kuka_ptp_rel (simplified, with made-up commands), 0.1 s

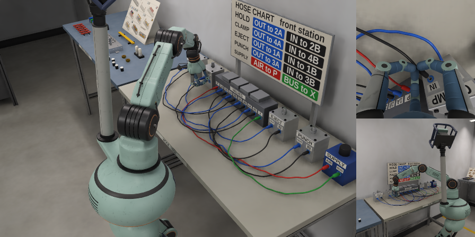R joints -43 53 60 -15 57 31, 503 440 44, 16 -4 -99, 93 34 14, 2, tips 0 -8 132, 11 5 134, -6 1 133. Torso joints 291. Base. Camera -381 -1052 1004, 37 74 -56, 87 -48 -7

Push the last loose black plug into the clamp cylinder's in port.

PTP_REL {A1 0.14, A2 0.35, A3 -0.67, A4 0.07, A5 0.28, A6 -0.33}
GRIP(0.0)
